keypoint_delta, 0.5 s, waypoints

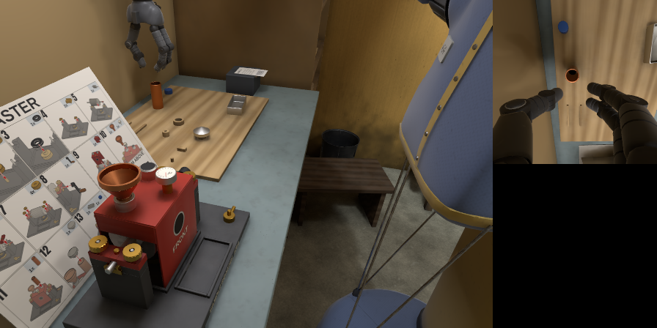R -288 321 1060, 1 100 0, 94 -1 -34, 41, tips 0 -33 177, 15 31 178, -15 32 178. Camera 1293, 1 55 84, 100 -3 0

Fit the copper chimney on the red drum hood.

R497542521495499507502500499t500500500i500500500m500499499
